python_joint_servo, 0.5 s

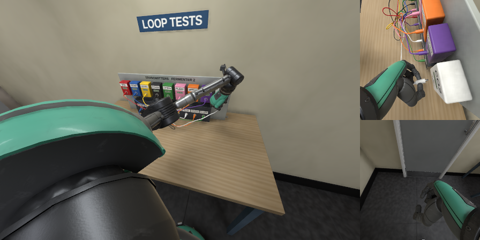R joints 100 99 -107 129 -132 72 -56, 421 -416 173, 37 27 -89, 26 -95 -18, 11, tips 18 29 107, 18 65 108, 7 44 74, -10 40 66, -22 39 59. L joints 63 39 -42 69 36 -103 161, 620 400 168, 59 -1 -80, 65 -58 49, 1, tips 16 -35 106, 19 -56 109, 7 -45 62, -10 -43 56, -22 -42 51. Torso joints 295. Base. Head 52 37. Camera 87 68 560, 45 63 -64, 78 -62 -6
right.servo_j([1.753, 1.726, -1.859, 2.257, -2.296, 1.261, -0.972])
right.gripper.move(0.011)
right.move_thumb(0.018, 0.029, 0.107)
right.move_index(0.018, 0.065, 0.108)
right.move_middle(0.007, 0.044, 0.074)
right.move_ring(-0.010, 0.040, 0.066)
right.move_little(-0.022, 0.039, 0.059)
left.servo_j([1.096, 0.682, -0.735, 1.198, 0.627, -1.801, 2.807])
left.gripper.move(0.001)
left.move_thumb(0.016, -0.035, 0.106)
left.move_index(0.019, -0.056, 0.109)
left.move_middle(0.007, -0.045, 0.062)
left.move_ring(-0.010, -0.043, 0.056)
left.move_little(-0.022, -0.042, 0.051)
torso.move(0.295)
base.move(0.000, 0.000, 0.000)
head.move(0.901, 0.643)

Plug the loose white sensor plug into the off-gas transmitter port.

right.move_index(0.018, 0.064, 0.108)
right.move_middle(0.007, 0.044, 0.073)
right.move_little(-0.021, 0.039, 0.059)
left.servo_j([1.137, 0.649, -0.757, 1.109, 0.599, -1.780, 2.765])
left.gripper.move(0.000)
left.move_thumb(0.018, -0.044, 0.102)
left.move_index(0.020, -0.047, 0.103)
left.move_middle(0.007, -0.044, 0.062)
head.move(0.899, 0.643)
